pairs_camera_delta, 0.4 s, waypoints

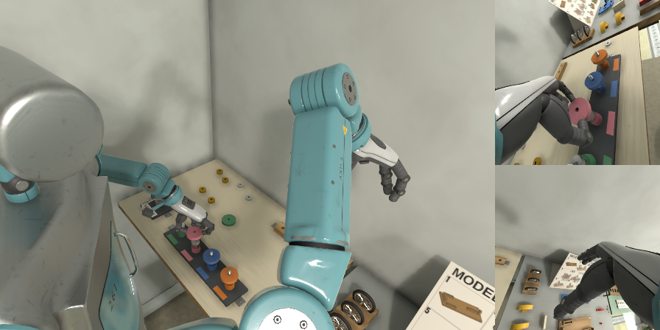R 189 51 580, -3 81 59, 98 -10 19, 96, tips 15 -12 123, 21 106 124, 4 106 125. L -161 211 1049, -3 81 59, -100 -7 4, 26, tips 17 -19 107, 17 -75 107, 6 -45 63. Base. Camera 1670, 3 -81 -59

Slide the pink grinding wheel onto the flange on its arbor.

R: position x=+0 y=+0 z=+0 | L: position x=+0 y=+8 z=+5 rotation rx=+0.0 ry=+0.0 rz=+0.0 grip=-15 thumb thumb_x=+0 thumb_y=-5 thumb_z=-1 index index_x=+0 index_y=+5 index_z=-2 middle middle_x=+0 middle_y=+0 middle_z=+0 | base forward=+0 left=+0 turn_left=+0.0
